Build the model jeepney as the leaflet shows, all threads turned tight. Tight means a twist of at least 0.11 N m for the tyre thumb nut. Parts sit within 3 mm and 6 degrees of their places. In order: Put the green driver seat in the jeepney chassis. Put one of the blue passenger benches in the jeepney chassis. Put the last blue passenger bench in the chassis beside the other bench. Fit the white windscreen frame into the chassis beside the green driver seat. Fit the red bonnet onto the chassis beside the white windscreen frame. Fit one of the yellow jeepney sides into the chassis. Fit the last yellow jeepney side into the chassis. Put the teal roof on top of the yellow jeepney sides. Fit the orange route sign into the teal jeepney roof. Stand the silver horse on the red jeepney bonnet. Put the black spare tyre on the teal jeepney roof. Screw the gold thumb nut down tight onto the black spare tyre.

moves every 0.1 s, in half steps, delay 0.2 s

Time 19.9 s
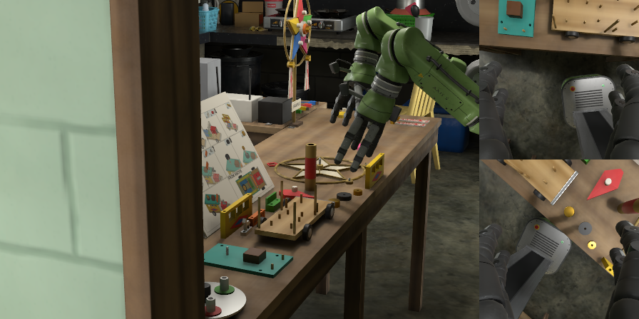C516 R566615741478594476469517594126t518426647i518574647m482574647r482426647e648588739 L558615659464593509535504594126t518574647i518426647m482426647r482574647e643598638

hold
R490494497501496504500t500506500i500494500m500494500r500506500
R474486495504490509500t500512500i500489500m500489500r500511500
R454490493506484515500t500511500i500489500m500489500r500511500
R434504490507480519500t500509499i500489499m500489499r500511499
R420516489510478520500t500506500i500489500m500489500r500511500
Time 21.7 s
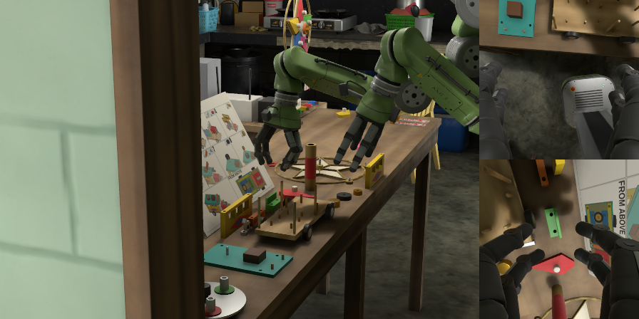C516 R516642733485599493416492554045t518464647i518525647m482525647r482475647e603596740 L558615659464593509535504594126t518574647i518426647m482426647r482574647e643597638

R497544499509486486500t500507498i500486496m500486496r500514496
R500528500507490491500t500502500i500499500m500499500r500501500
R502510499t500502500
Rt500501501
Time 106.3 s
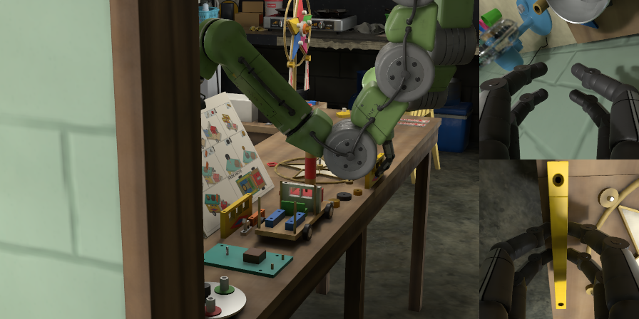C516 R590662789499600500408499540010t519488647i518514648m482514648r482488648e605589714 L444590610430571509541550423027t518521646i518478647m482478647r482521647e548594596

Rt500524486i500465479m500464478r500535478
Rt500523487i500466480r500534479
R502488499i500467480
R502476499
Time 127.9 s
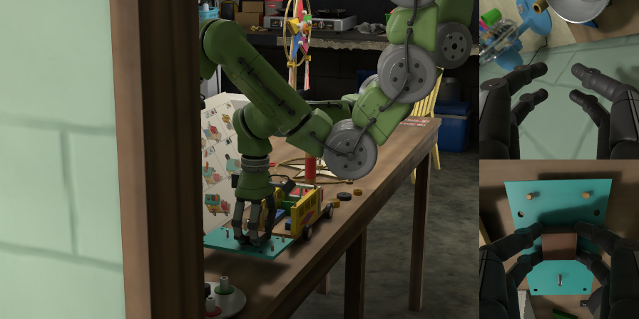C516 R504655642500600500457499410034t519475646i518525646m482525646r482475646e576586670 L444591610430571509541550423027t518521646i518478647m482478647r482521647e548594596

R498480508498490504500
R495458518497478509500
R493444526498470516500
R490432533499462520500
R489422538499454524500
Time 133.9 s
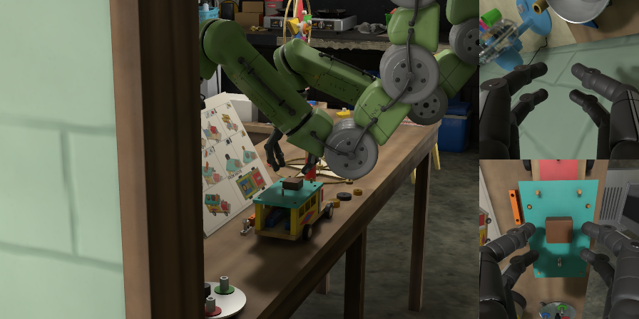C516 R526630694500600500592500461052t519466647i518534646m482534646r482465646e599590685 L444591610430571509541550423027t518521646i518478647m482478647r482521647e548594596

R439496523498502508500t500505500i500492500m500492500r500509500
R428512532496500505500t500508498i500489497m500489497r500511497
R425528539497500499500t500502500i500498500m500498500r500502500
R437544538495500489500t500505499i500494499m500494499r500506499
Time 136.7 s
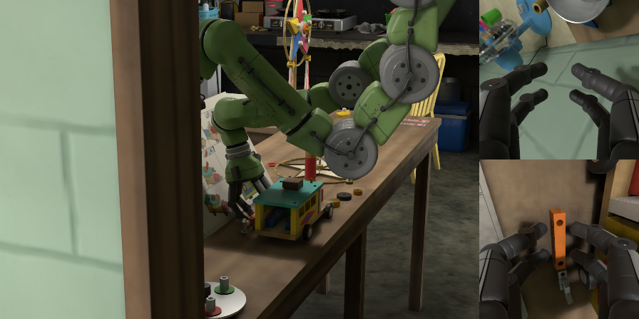C516 R505666706526596489588471461025t519479646i518521647m482521646r482479647e560582696 L444591610430571509541550423027t518521646i518478647m482478647r482521647e548594596

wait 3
Rt500504500i500495500m500495500r500505500
hold
Rt500505500i500494500r500506500
Rt500505500i500494500m500495500r500506500
Rt500504500i500494500m500495500r500506500
Rt500504500i500494500m500495500r500506500
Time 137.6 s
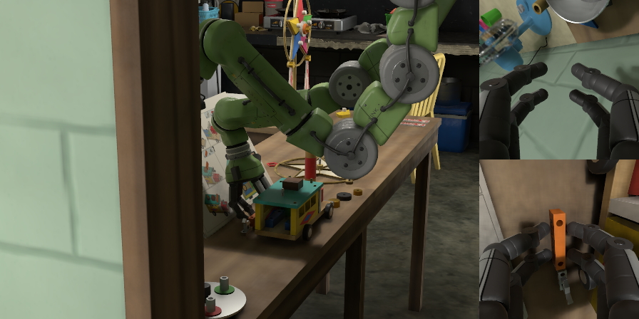C516 R505666706526596488588471461017t519483646i518516647m482517646r482484647e560582696 L444591610430571509541550423027t518521646i518478647m482478647r482521647e548594596

Rt500501500i500498499m500499500r500502499
Rt500509496i500485493m500486494r500515493
Rt500518491i500473485m500474486r500527485
Rt500524487i500466479m500466480r500534479
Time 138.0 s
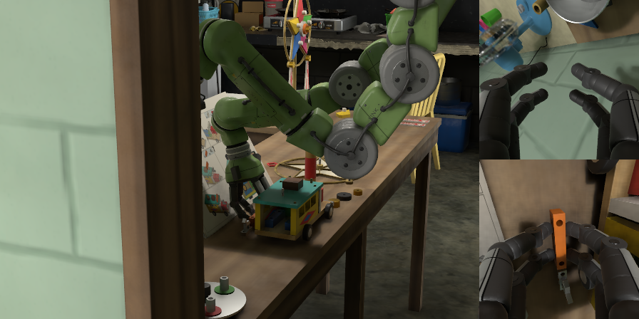C516 R505666706526596489588471461011t519486647i518513648m482514647r482487648e560582696 L444591610430571509541550423027t518521646i518478647m482478647r482521647e548594596

Rm500468481
R502496499i500468481m500469482
R500490500m500470483
R498482501
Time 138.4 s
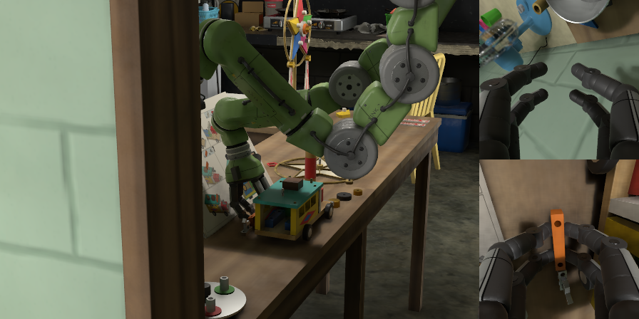C516 R505666706526596488588471461007t519488646i518510646m482511645r482489646e560582696 L444591610430571509541550423027t518521646i518478647m482478647r482521647e548594596

R495470503
R492462505
R492464505
R495470503499500498500
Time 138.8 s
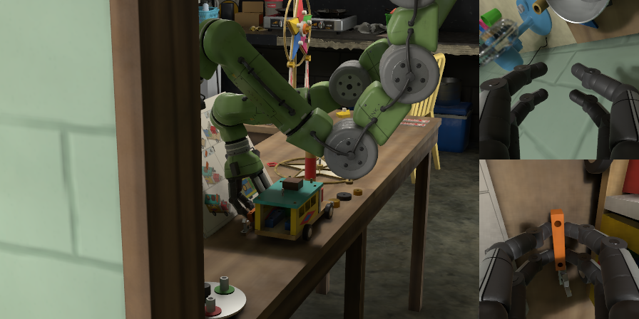C516 R504661707526596489588472461007t519488646i518510646m482511645r482489646e560581696 L444591610430571509541550423027t518521646i518478647m482478647r482521647e548594596

R498482501
hold
hold
R499480503503510505500
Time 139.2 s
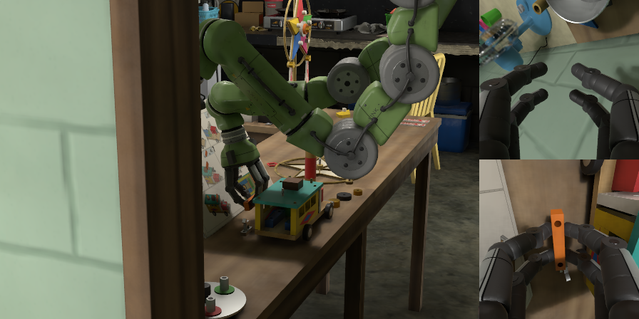C516 R502656707527596488588471461007t519488646i518510646m482511645r482489646e559580697 L444591610430571509541550423027t518521646i518478647m482478647r482521647e548594596

R496458505507520510500
R497442507510530515500
R499432506510536520500
R503422505511544524500
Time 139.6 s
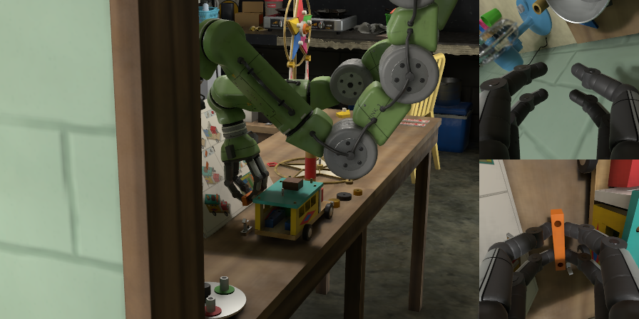C516 R501650708520597489584477451007t519488646i518510646m482511645r482489646e565582696 L444591610430571509541550423027t518521646i518478647m482478647r482521647e548594596

R510414505509550525500
R523414502508554523500e556512488
R533422500504558521500e556512488
R547440499500562514500 Le497502499
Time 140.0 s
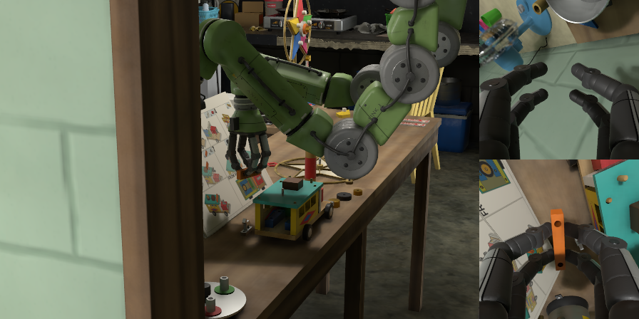C516 R502633710499600494565496424007t519488646i518510646m482511645r482489646e578585693 L444591610430571509541550423027t518521646i518478647m482478647r482521647e548594596

R560460497495564508500t500523487i500469482
R569486493491564501500
R574508493491562497500
R574528490492558491500
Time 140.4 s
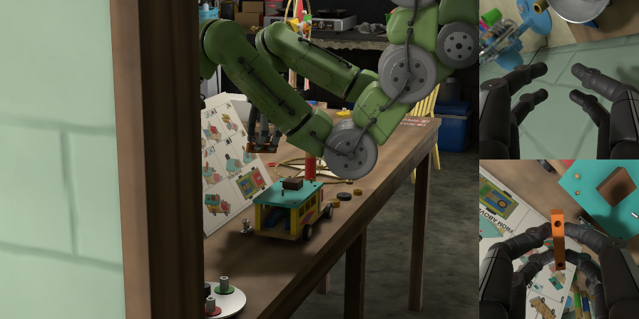C516 R510622709487599497529501404007t519488646i518510646m482511645r482489646e588586691 L444591610430571509541550423027t518521646i518478647m482478647r482521647e548594596

R569540489491554487500
R553544490491548487500
R538542492492540488500
R524536496495532489500
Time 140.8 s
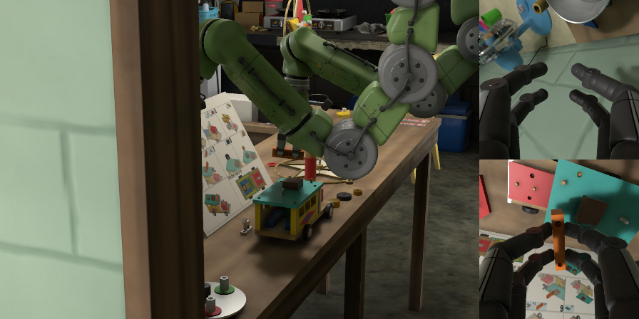C516 R526626707491599496484495401007t519488646i518511646m482511645r482489646e602587687 L444590610430571509541550423027t518521646i518478647m482478647r482521647e548594596

R513528499497524492500
R506514498
hold
R502498499500500500500
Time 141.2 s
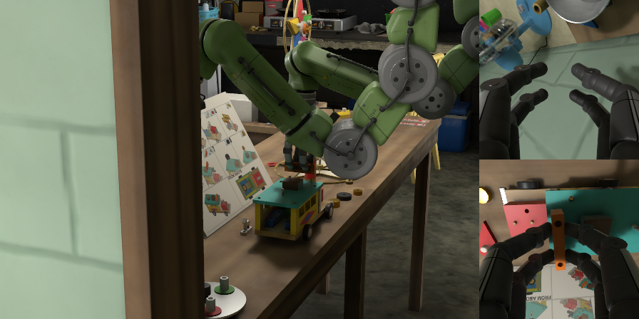C516 R532635706497600494458493409007t519488646i518511646m482511645r482489646e606588686 L444591610430571509541550423027t518521646i518478647m482478647r482521647e548594596

hold
hold
R503504501
R503508501
R500510500498500501500
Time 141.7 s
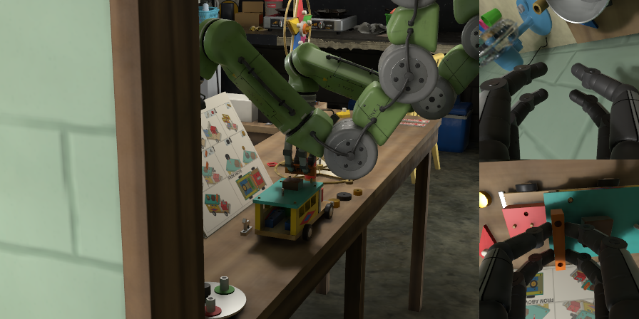C516 R532635706497600494458493410007t519488646i518511646m482511645r482489646e605588686 L444591610430571509541550423027t518521646i518478647m482478647r482521647e548594596

R500512500
R503514501
R503514501
R502510499
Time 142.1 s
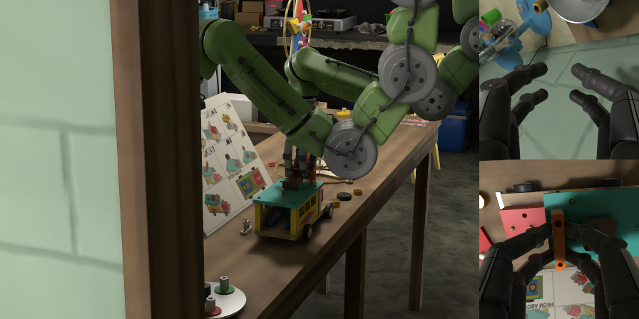C516 R532638706497600493458492410007t519488646i518511646m482511645r482489646e606588686 L444591610430571509541550423027t518521646i518478647m482478647r482521647e548594596

R502506499
hold
hold
Rt500512494i500483493m500484493r500518491 L514492510504496500500i500502499m500502499r500499499
R503502501500498500500t501500500i500499500m500499500r500501500 L529486522508492497500t500494499i500510497m500510497r500490497
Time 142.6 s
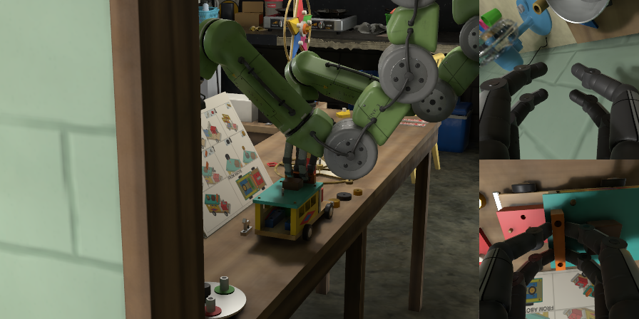C516 R532640706497600493458492410007t519488646i518511646m482512645r482489646e606589686 L444591610430571509541550423027t518521646i518478647m482478647r482521647e548594596

Rt500499500i500501500m500501500r500499500 L544492536510490493500t500499500i500502500m500502500r500498500
R503502501500500500500t500499500i500501500m500501500r500499500 L556502547510486489500t500496499i500506499m500506499r500494499
R503502501500502500500t500499500i500501500m500502500r500499500 L564514554511484484500t500489496i500516494m500516494r500484494
Rt500498500i500502500m500502500r500498500 L565520556513484480500t500498500i500503500m500503500r500497500
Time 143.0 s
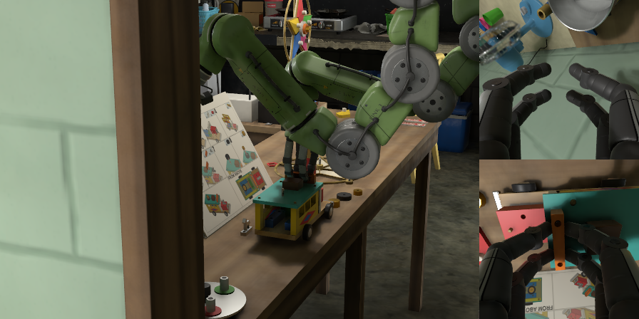C516 R532640706497600493459492409010t519486646i518512646m482513646r482487647e606589686 L450589614431572509546553428018t518518646i518484645m482484645r482516645e550594598

R502500499t500496500i500504500m500504500r500496500 L562524553512484478500t500503502i500494502m500494502r500506502
R502496499m500503500 L559528550510482475500m500489504r500511504
R502480499i500504500r500496500 L554532546508484471500
R502464499501500502500i500503500m500502500 L549532542507484470500
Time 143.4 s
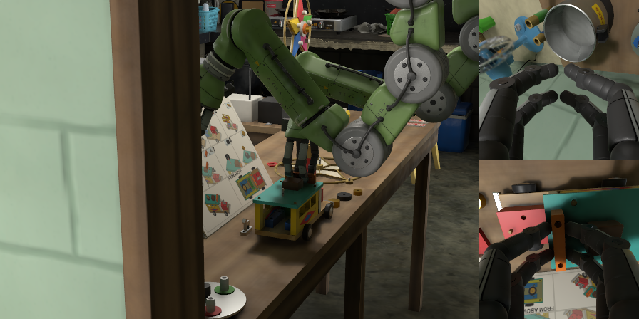C516 R532640706497600493458492410016t519483646i518515646m482516646r482484647e606589686 L465594628442581507563550441014t518516646i518486645m482486645r482514645e554594601

R500446500506504506500m500502501 L544532538507484470500
R500430504510508512500t499499500i500502500r500499500 L542534535505484471500
R499420513514510517500 L537538531502486470500
R495414525517510520500e508494497 L535540528501486468500
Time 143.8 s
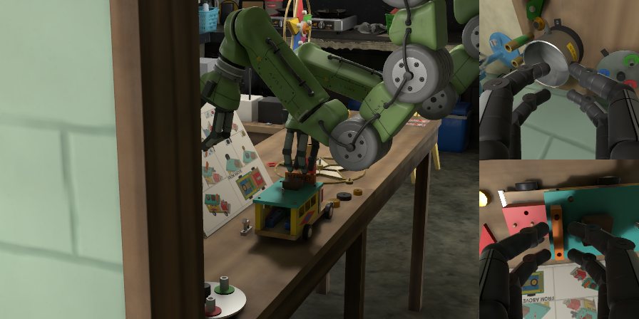C516 R532633706495600495457494410021t519482646i518518646m482518646r482481647e607587685 L475601636459591505578538451020t518518647i518482646m482482647r482518646e553592604

R489416538519512521500e497498502 L528542525501486468500
R485422550517512522500 L524544523499486469500
R481430562516512521500 L520544520499486469500
R478436569516514521500 L518546517499488469500
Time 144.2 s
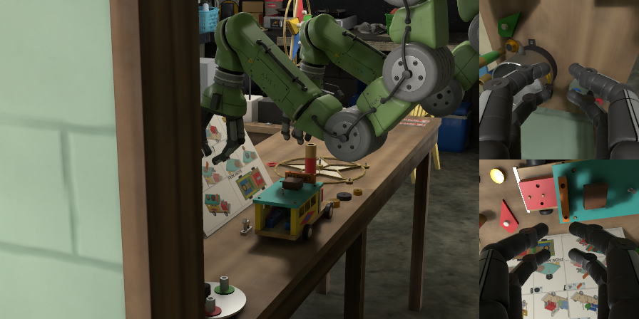C516 R529612714478597510449497414023t518481646i518519646m482519647r482481647e608585685 L483612643484599502591516462020t518518647i518482646m482482647r482518646e550587607

R477444575517514522500 L514546510498488471500
R477450579517512522500 L510546508497488469500
R475456583516512521500 L509546506497488469500
R473462587516512521500 L505544504496488472500
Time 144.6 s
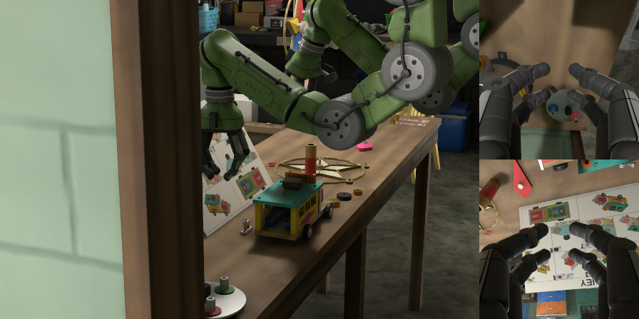C516 R524600728466591522442498418023t518481646i518520646m482519647r482481647e604585687 L487621646504600499595496470020t518518647i518482646m482482647r482518646e546584609

R471470588514512522500 L503538501496490476500
R471474588514510522500 L502528499497492481500e469484511
R474482581513510520500e479512526 L502514499498496489500e481484507
R479490571510508520500
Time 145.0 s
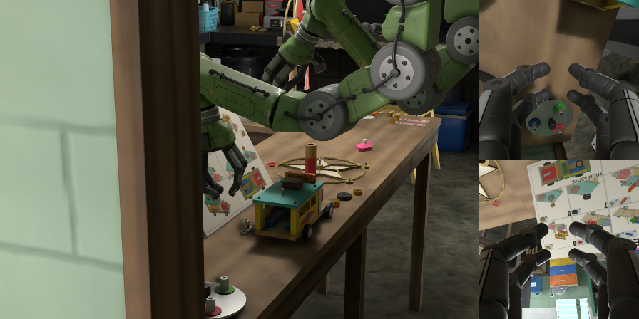C516 R518592747455582535436497424023t518481646i518520646m482519647r482481647e598587692 L488631648526596497594474479020t518518647i518482646m482482647r482518646e539580612

R486502552507506515500 L503500498500500500500
R492510531507504510500
R496510512
hold
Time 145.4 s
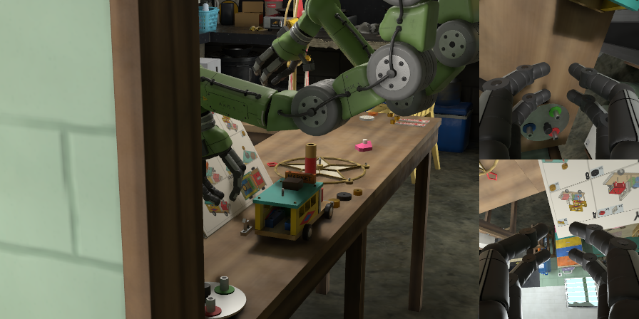C516 R512589763447573543432493427023t518481646i518520646m482519647r482481647e595588697 L488633648531595497593469481020t518518647i518482646m482482647r482518646e537578613

R501500497
hold
hold
hold
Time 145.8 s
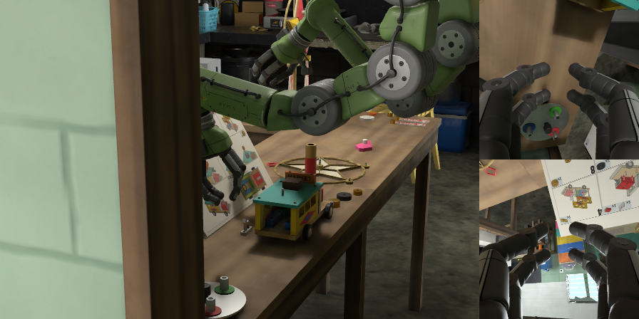C516 R511591765446571545431493427023t518481646i518520646m482519647r482481647e595589697 L488633648531595497593469481020t518518647i518482646m482482647r482518646e536578613

hold
R501498497
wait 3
B501500495
B503499482
R502500499 B506497464
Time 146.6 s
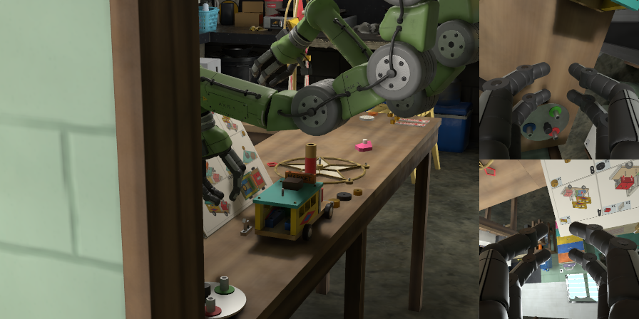C516 R511591765446571545431493428023t518481646i518520646m482519647r482481647e595589697 L488633648531595497593469481020t518518647i518482646m482482647r482518646e536578613

B509496449
B510495442
B510495441
B509496448
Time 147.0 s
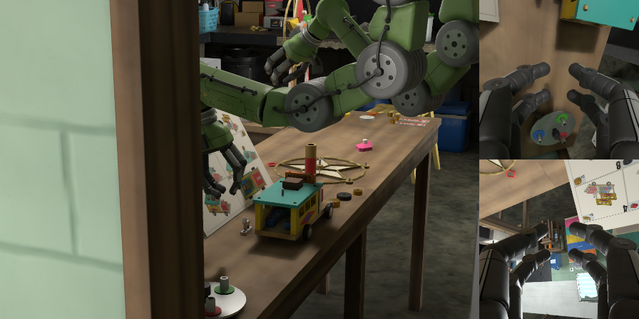C516 R523591775450571550425494435023t518481646i518520646m482519647r482481647e600589700 L489633661531595494591469472020t518518647i518482646m482482647r482518646e533578622

B507497461
B503498480
hold
hold
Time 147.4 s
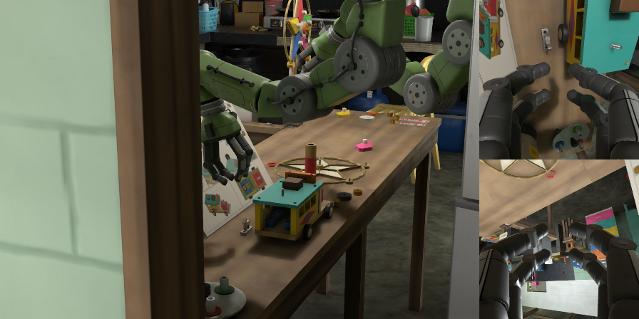C516 R544592792459571557415493447023t518481646i518520646m482519647r482481647e608589703 L492633684529595488585468458020t518518647i518482646m482482647r482518646e530578637

hold
hold
hold
hold
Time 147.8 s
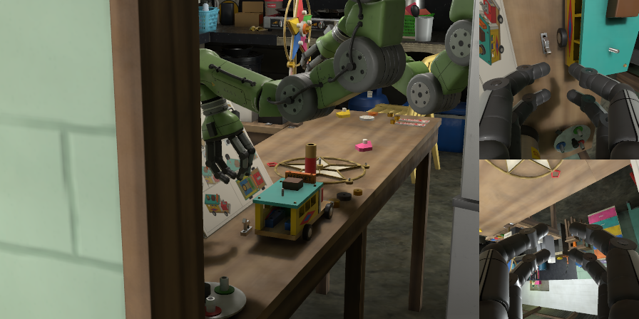C516 R546591791459571558415493448023t518481646i518520646m482519647r482481647e609589704 L493633684529595489585469457020t518518647i518482646m482482647r482518646e530578638

hold
hold
hold
L501496496501500501500
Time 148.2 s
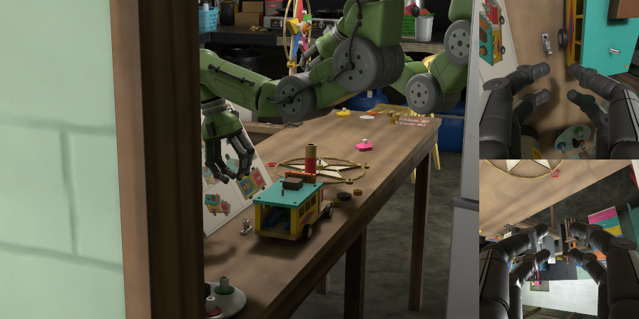C516 R546591792459571558415493448023t518481646i518520646m482519647r482481647e609589704 L493633685529595489585469458020t518518647i518482646m482482647r482518646e530578638

L501480499509500508500
L501466499518498516500e527508473
L506468497524498519500e536516463
L507486495524498519500e539526460
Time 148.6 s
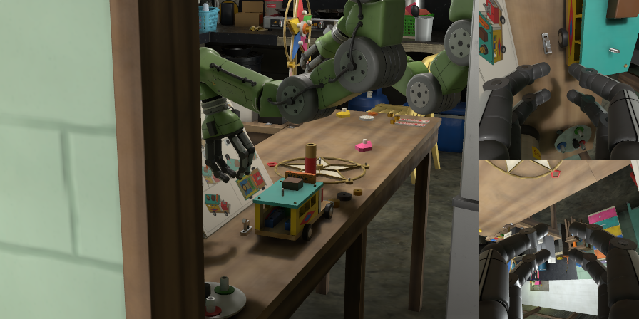C516 R546591792459571558415493448023t518481646i518520646m482519647r482481647e609589704 L493631685527596491586472457020t518518647i518482646m482482647r482518646e532579637

L506534497518498513500
L503580500
L500590503493500493500
L496580504481502483500
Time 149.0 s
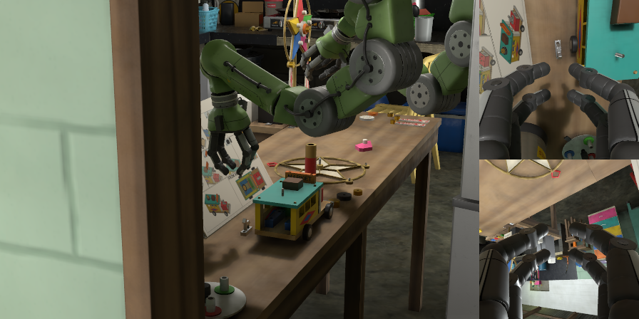C516 R546591792459571558415493448023t518481646i518520646m482519647r482481647e609590704 L493630684514599507589491455021t518518647i518482646m482482647r482518647e539585628

L497566503475502477500
L499552501475502477500
L500538500478502480500
L501528499482502484500
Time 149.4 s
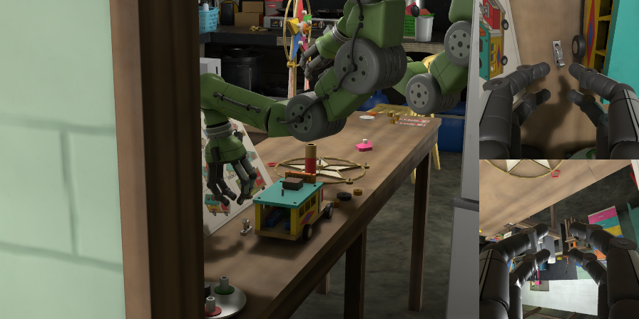C516 R545591792459571558415493448023t518481646i518520646m482519647r482481647e609590704 L493650685527596493586472457021t518518647i518482646m482482647r482518647e530585638

L503514497490502491500
hold
hold
hold
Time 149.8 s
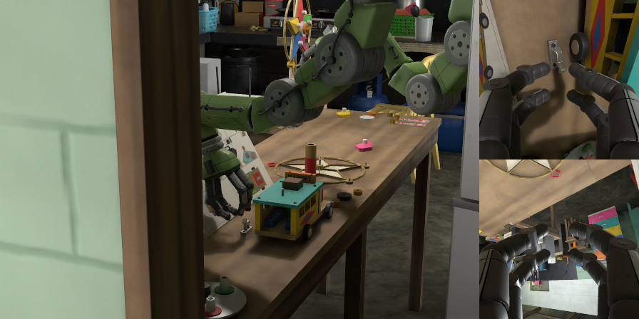C516 R546591792459571558415493448023t518481646i518520646m482519647r482481647e609590704 L493655685537591481581458460021t518518647i518482646m482482647r482518647e524581644

hold
hold
L504514496
L508526494501500501500
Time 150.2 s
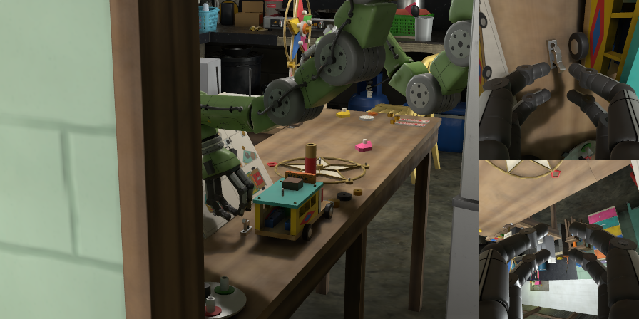C516 R546591792459571558415493448023t518481646i518520646m482519647r482481647e609590704 L493655685537591482582459460021t518518647i518482646m482482647r482518647e524581644

L511530494
L512528492
L511520494
L507512495
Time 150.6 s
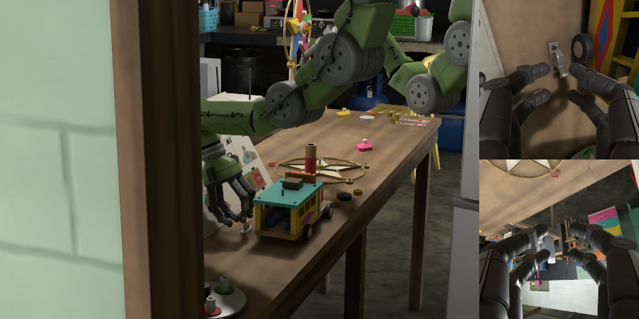C516 R546591792459571558415493448023t518481646i518520646m482519647r482481647e609590704 L495661684537591482582459459021t518518647i518482646m482482647r482518647e526583643

hold
L501500499
hold
hold
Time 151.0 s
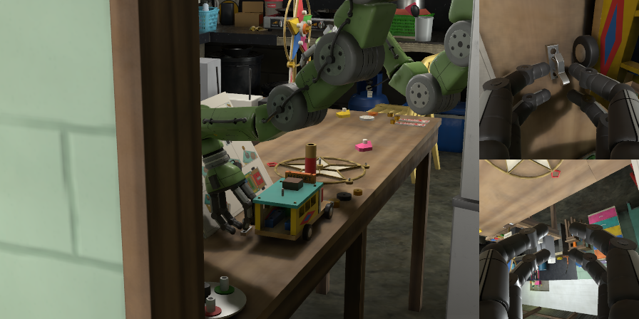C516 R546591792459571558415493448023t518481646i518520646m482519647r482481647e609590704 L496663684537591482582459459021t518518647i518482646m482482647r482518647e526584643

L503498497501500499500t500497500i500503500m500503500r500497500
Lt500494500i500505500m500505500r500495500
Lm500505500
Lt500494500i500505500m500505500r500495500
Lt500495500i500505500m500505500r500495500
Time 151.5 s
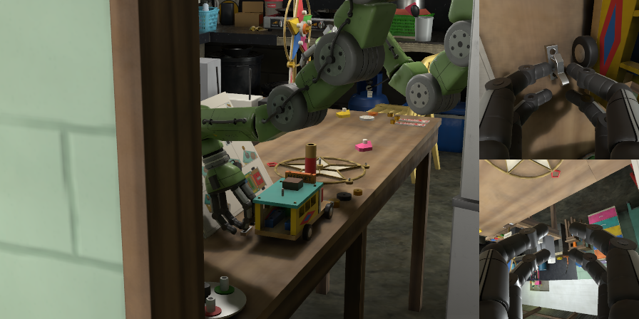C516 R546591792459571558415493448023t518481646i518520646m482519647r482481647e609590704 L496663684537591483582459459012t518513647i518485647m482485647r482515647e526584642

Lt500495500i500505500m500505500r500495500
Lt500499500i500500499m500505500r500495500
Lt500500499i500500499m500505500r500495500
Lm500505500r500495500
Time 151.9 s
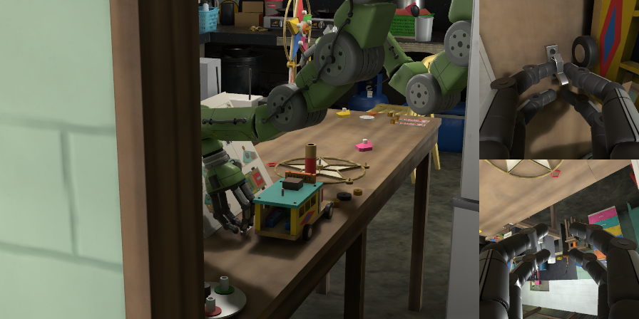C516 R546591792459571558415493448023t518481646i518520646m482519647r482481647e609590704 L496663684537591483582459459007t518510648i518487647m482490647r482510647e526584643

Lt500494498i500507498m500505498r500496498
Lt500488496i500515495m500512494r500488494
Lt500484493i500522490m500519489r500481489
Lt500485493i500523489m500519489r500481489
